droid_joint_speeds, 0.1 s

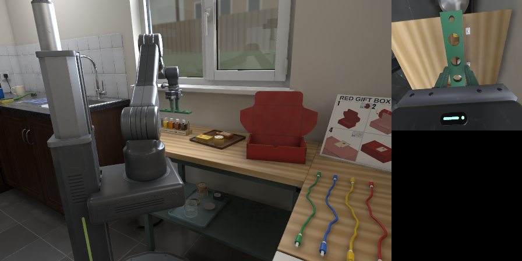R joints -74 58 46 0 76 -56, 315 632 911, 0 -1 -100, 77 64 0, 37. Torso joints 423. Base. Camera -2 -811 1208, 28 92 -28, 95 -31 -3

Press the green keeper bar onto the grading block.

[-0.03, 0.20, -0.12, 0.00, -0.08, 0.03, 1.00, 0.000, 0.000, 0.000, 0.00]
